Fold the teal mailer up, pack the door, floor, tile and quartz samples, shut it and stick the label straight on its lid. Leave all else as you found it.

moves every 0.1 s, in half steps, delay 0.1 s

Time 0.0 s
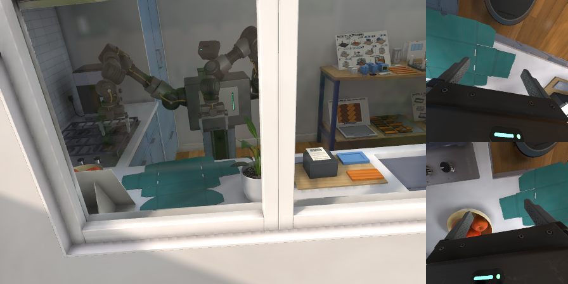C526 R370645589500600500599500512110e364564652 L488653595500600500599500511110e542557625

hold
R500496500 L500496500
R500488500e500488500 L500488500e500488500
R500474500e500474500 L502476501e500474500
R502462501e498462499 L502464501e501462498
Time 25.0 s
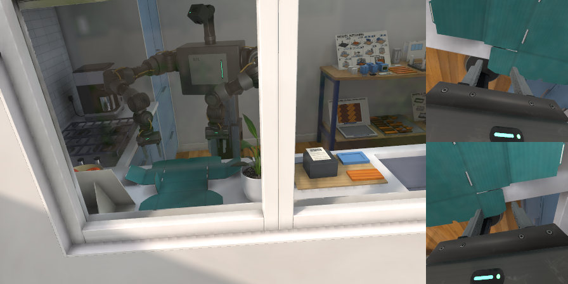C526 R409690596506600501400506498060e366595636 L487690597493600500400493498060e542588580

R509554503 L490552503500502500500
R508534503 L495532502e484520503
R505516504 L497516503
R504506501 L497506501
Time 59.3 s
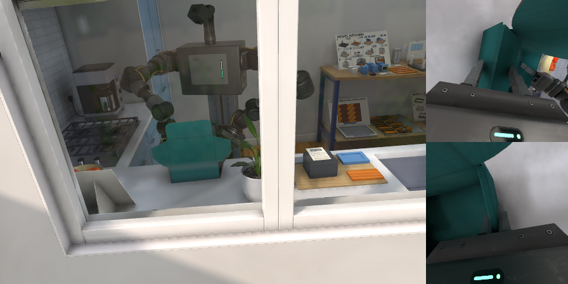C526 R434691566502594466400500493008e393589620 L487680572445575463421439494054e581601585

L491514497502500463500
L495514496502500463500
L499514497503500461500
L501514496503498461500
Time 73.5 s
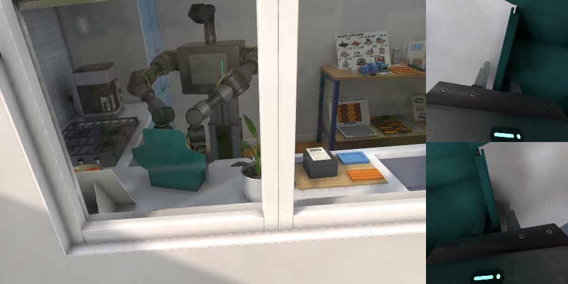C526 R416694565476594477407483531031e400595618 L472694546506594467406516531031e516597586

R500494489486498493500 L494496492493502514500
R504480489484498486500 L491484495495502520500
R505480493487498489500 L493484495497502516500
L496492501
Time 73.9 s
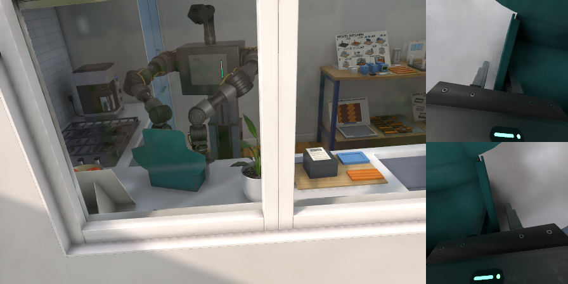C526 R416691563482594472406491532036e393592620 L471692545498594467405509531035e523594584

R504498501496500499500
hold
hold
hold
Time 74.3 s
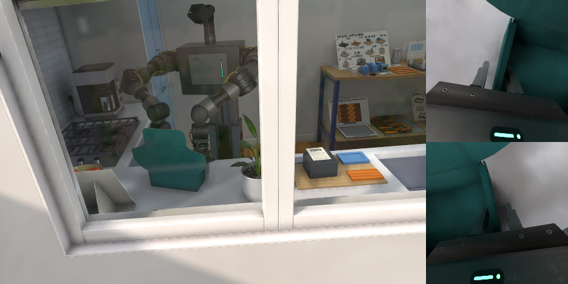C526 R417690564483594470406493532036e392592621 L471691545496594466406507532035e524594583

hold
hold
hold
R500502500
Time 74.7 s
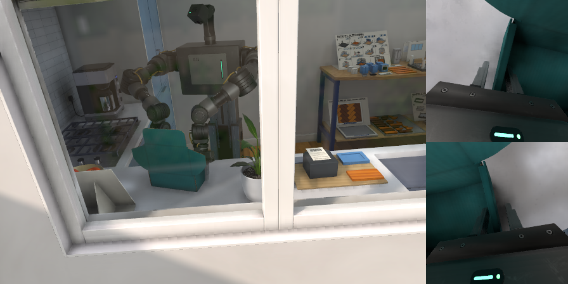C526 R417690563483594470406493532036e392592621 L471691545496594466406507532035e524594583

R498504499
hold
hold
R500502500 L499502502
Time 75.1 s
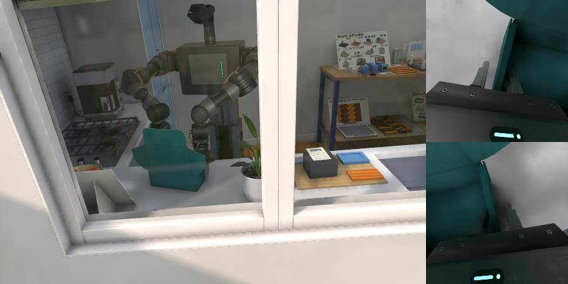C526 R416691563483594470405493532036e392592621 L471691545496594466406507532035e524594583

hold
hold
R503476499499500497500 L500472500501500504500
R504448499498500493500e483458505 L499442502502500507500
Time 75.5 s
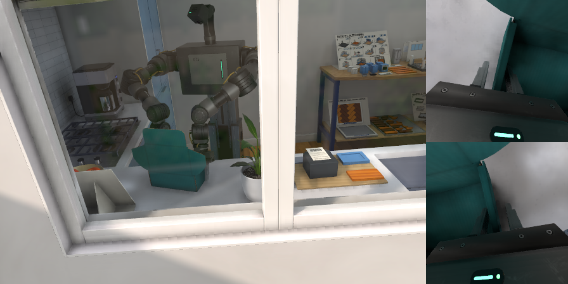C526 R417688563484594469405495532036e391592621 L471688545494594466405505532035e525593583

R503418503499500491500 L506414508506498508500
R500410519500500489500 L521412524508498507500
R487428557505498491500 L556430551511498504500
R472458598513498492500 L591460580518498498500
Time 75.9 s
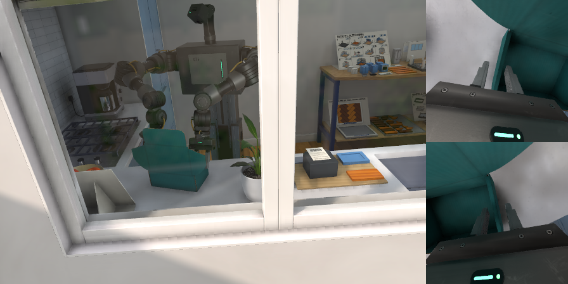C526 R416673568490595469405500531036e383579625 L475673550490595471405500531035e536581581

R465482623519498494500 L611476594521498495500
R466494632523498495500e430478548 L615478595522498493500
R470506636524496493500 L614478597522496493500e595474508
R472512634524496493500 L612478597522496493500e597472513
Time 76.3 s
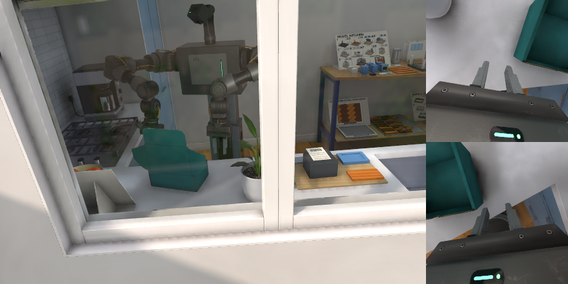C526 R410671594495598482404500530036e368575635 L499668569495599484404500529035e558575581

R472514634524496493500 L611480596522496493500e596480517
R472514628524498493500 L609482593522498493500e594484522
R478510605518498496500 L590482576519498494500e579488521
R486508578514498496500 L567488557514498496500e561488519
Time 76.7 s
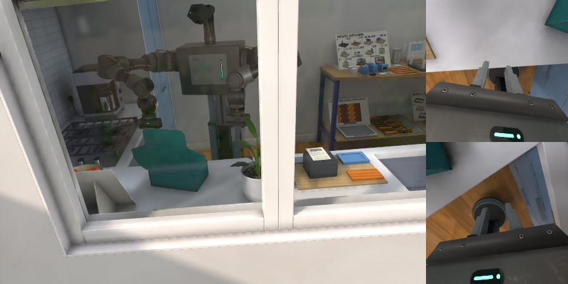C526 R405673619499600496404500528036e357576645 L520664587499600497404500528035e576572584

R492506542 L536494530e528494512
R497504516504500499500 L513500511505500498500
hold
hold
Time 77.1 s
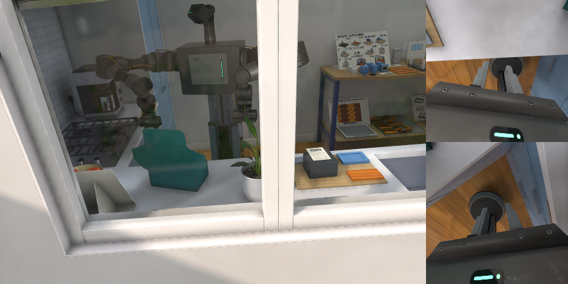C526 R404674625500600500404500527036e355576647 L524663590500600500404500527035e580571586

hold
hold
R502498501 L501498503
R502498501 L501498503
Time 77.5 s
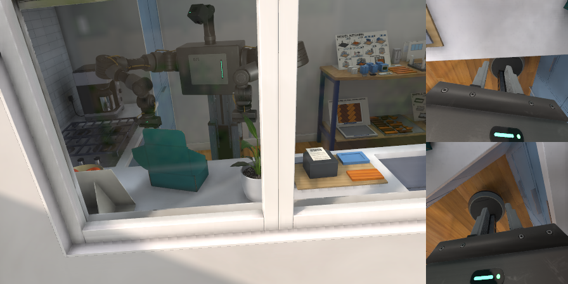C526 R404674625500600500404500527036e355576647 L525663591500600501404500527035e580571586

hold
hold
R500498500
R500490500e499492502 L500490500e500492500
R500474500e499476502 L500474500e502476501
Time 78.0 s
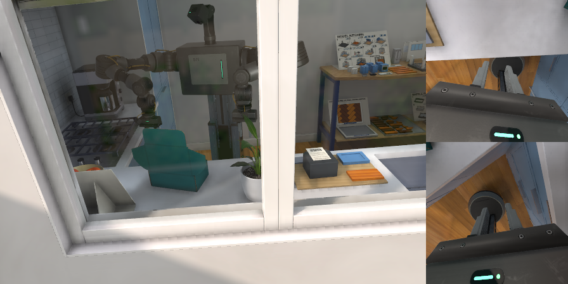C526 R404673625500600500404500527036e355575647 L525663591500600501404500527035e580570586

R499458502e499462502 L500458500e502460501
R499446502e499450504 L500448500e502450501
R499450502e499452502 L499448502e502452501
R500460500e500460500 L501458503e500460500
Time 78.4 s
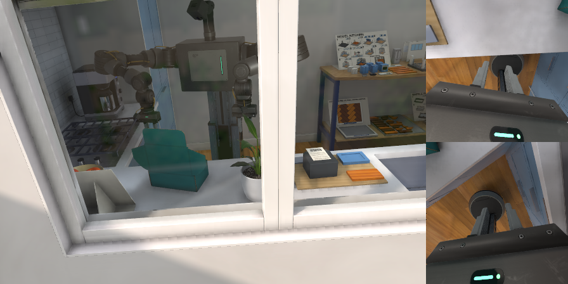C526 R404663625500600500404500527036e355566647 L525652591500600500404500527035e581561586

R500464500e501462498 L500462500e500462500
R500462500e500462500 L501464498e500462500
R500468500e501466498 L500470500e499466497
R502482501e501480496 L499482502e499478497
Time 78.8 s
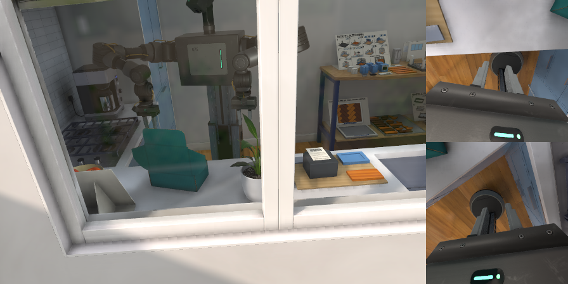C526 R404656625500600500404500527036e355558647 L525645590500600501404500527035e581553586

Re501494496
L500500500
L501500498
hold
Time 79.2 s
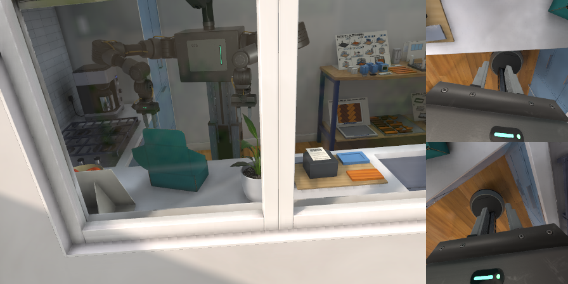C526 R404655625500600500404500527036e355558647 L525644591500600501404500527035e580552586

hold
B507500498
B521500494
B536500492
